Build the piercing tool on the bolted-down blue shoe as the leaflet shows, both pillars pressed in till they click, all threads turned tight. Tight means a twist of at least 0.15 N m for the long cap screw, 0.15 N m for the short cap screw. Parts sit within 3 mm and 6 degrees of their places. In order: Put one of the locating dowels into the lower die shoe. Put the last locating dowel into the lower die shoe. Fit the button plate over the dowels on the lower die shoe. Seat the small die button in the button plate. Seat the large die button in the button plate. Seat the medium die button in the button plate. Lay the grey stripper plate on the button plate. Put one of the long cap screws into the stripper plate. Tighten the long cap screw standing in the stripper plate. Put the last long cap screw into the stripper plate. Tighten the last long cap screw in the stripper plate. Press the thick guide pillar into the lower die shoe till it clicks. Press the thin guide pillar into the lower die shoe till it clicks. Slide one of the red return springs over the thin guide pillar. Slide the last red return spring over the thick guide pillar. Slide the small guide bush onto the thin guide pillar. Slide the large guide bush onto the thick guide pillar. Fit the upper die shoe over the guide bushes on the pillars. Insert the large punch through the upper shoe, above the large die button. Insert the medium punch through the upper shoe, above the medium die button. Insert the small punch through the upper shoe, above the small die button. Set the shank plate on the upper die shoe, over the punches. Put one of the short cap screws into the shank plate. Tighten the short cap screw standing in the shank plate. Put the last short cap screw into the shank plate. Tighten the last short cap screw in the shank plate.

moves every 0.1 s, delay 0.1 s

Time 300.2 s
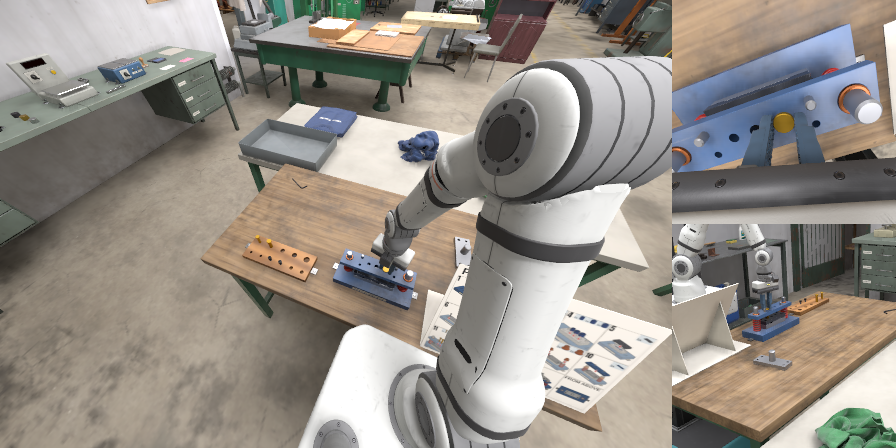C552 R543664331500600499579499439020e547524289

hold
hold
hold
R500490500
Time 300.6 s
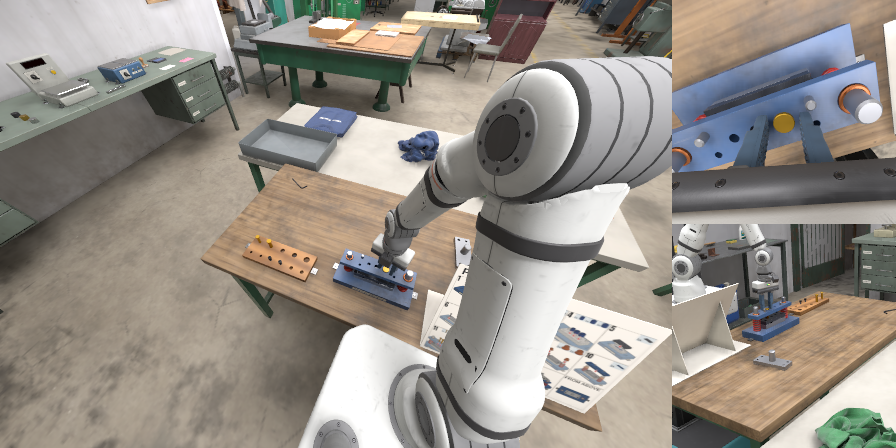C552 R543665331500600499579499439030e547524288

R497479500
R486471501500499500500
R472471502500497500504
R458482503500497500500
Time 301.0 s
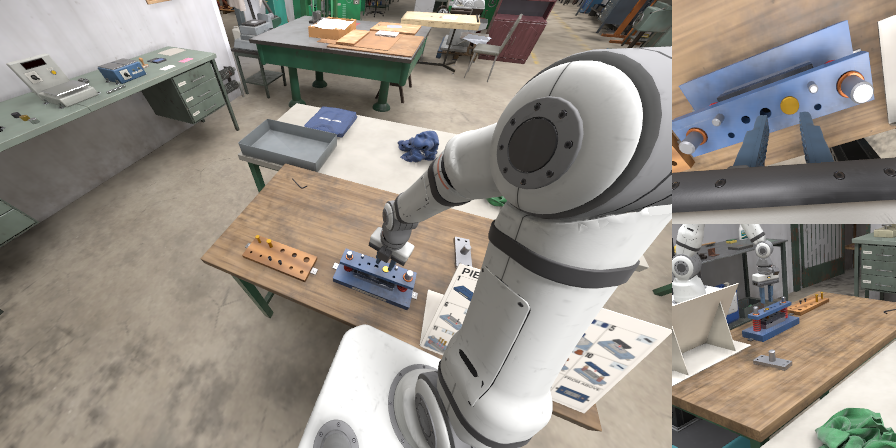C552 R537654332500600499580499441030e546520279

R450495503500497500500
R447504504500496500500
R447509505500496500500
R447511506500497501500
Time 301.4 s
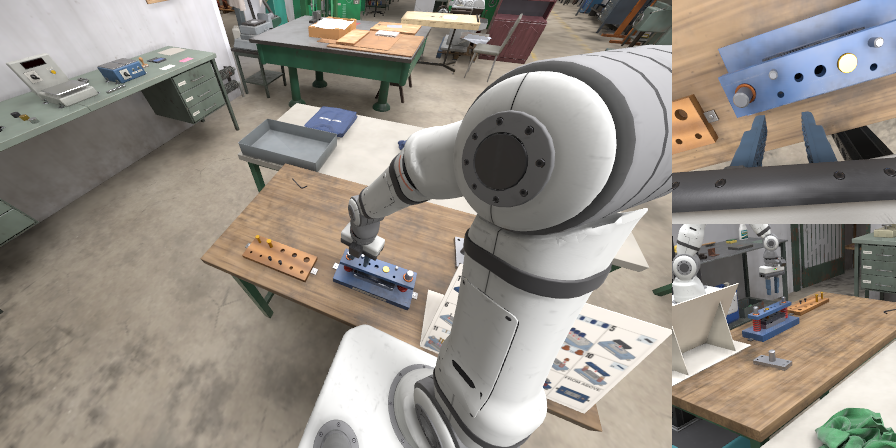C552 R515654333501600499583499445034e536522281

R447511509500497501500
R448511512500496501500
R449511515500496501500
R450512518500497501500
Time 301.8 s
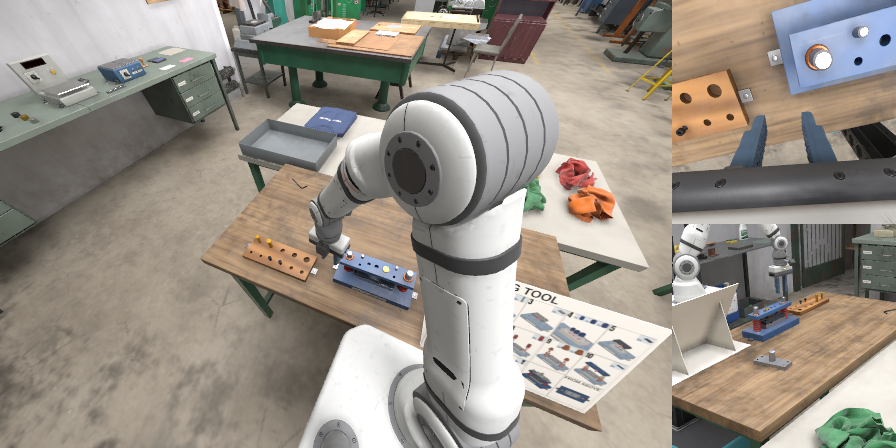C552 R493658338501600499586499449034e524528288

R450512520501497500500
R451511521501496500500
R452511523500496501500
R454511525500497501500
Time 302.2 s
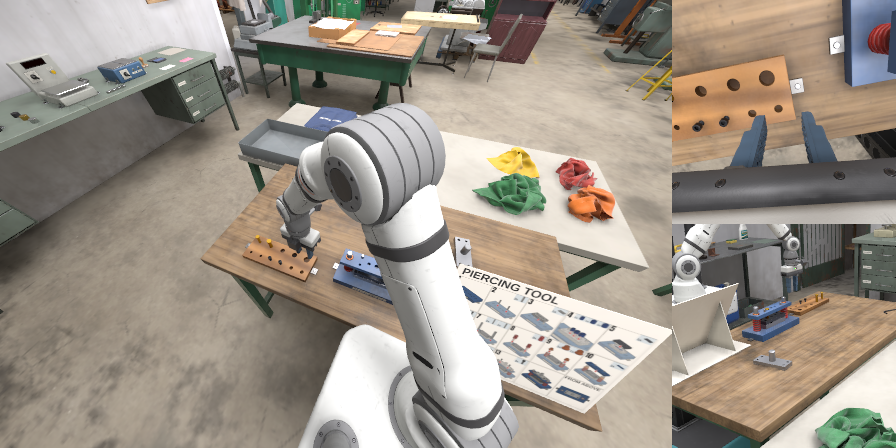C552 R472663347501600499589499454034e511538296

R454511527500497501500
R454510527501496501500
R455511527501496501500
R458510527501497500500
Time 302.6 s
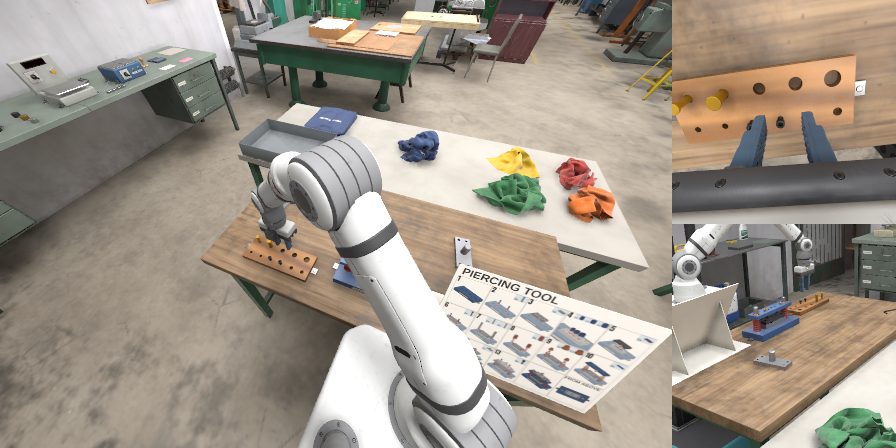C552 R452668359500600500591500459034e500552303

R462509526500497500500
R472507520
R483504513501499501500
R492501506501499501500
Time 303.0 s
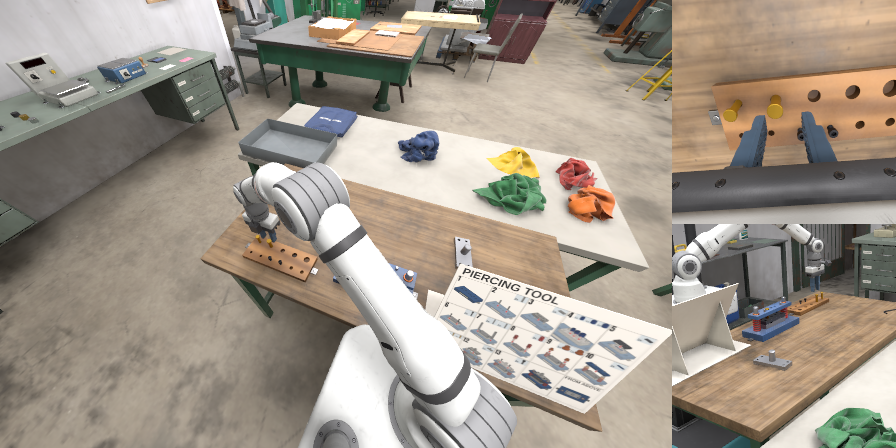C552 R440671367500600500592499461034e493564308

hold
hold
hold
R500507500
R500514500
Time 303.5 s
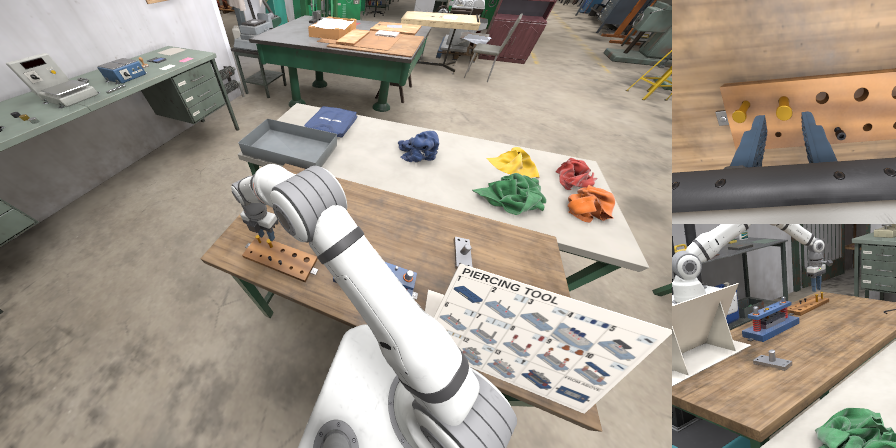C552 R439671368500600500592500462034e492565309

R500516500
R500513499
R500508499
hold
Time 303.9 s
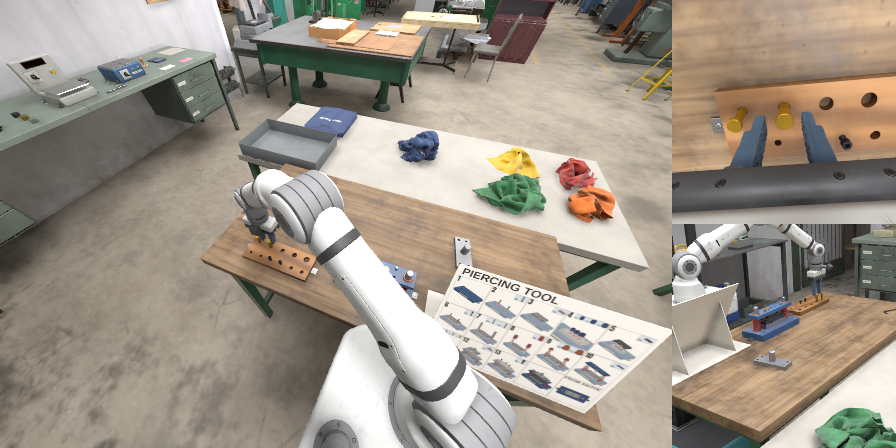C552 R439677367500600500592500462034e491568310

hold
R501499500500500500465
hold
hold
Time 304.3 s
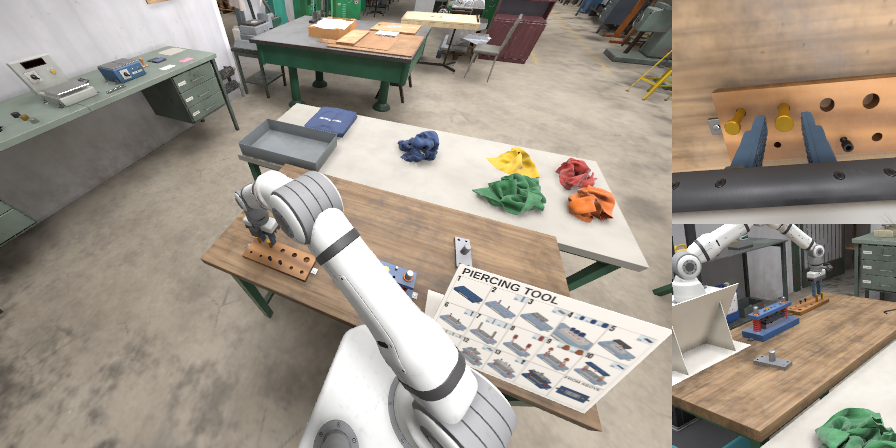C552 R439677367500600500592500462025e491568310

hold
hold
hold
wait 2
R499490500
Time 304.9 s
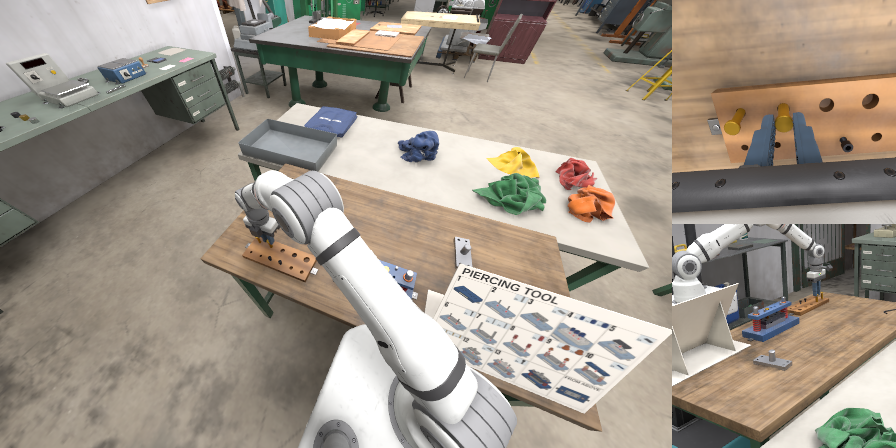C552 R439677367500600500592500462017e491568310

R500480500
R504469497500503500500
R509464493500506500500
R521463486500510500500
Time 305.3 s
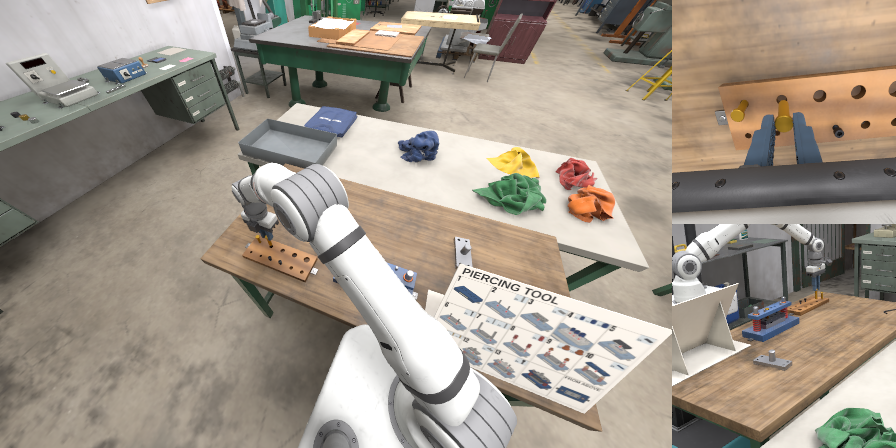C552 R441666366500600500591500458017e494560306

R532469478500513500500
R540478472500514500500
R543485470499514499500
R544490470499514499500
